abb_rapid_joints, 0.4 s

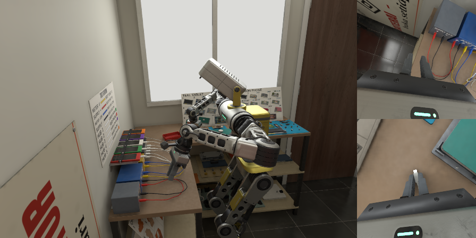R joints 71 105 -96 125 71 -86 158, 197 -482 16, -24 -25 -94, -72 69 0, 11. L joints 131 78 -119 116 84 -78 45, 447 370 205, 43 6 -90, 14 -99 0, 21. Torso joints 378. Base. Camera 448 1152 740, -6 -94 -34, -99 8 -6
T_ROB_R: MoveAbsJ [70.8,104.8,-96.3,125.5,71.3,-85.5,158.4], vmax, fine, tool0;
T_ROB_R: g_MoveTo 10.6;
T_ROB_L: MoveAbsJ [131.0,78.2,-119.1,115.6,84.1,-78.2,45.0], vmax, fine, tool0;
T_ROB_L: g_MoveTo 20.6;
Set_torso [378.1];
Set_base [0.0,0.0,0.0];

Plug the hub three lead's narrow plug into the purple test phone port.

T_ROB_R: MoveAbsJ [74.8,106.5,-95.8,127.2,72.3,-89.3,155.3], vmax, fine, tool0;
T_ROB_R: g_MoveTo 0.0;
T_ROB_L: MoveAbsJ [131.0,78.2,-119.2,115.7,84.0,-78.1,45.0], vmax, fine, tool0;
Set_torso [379.1];
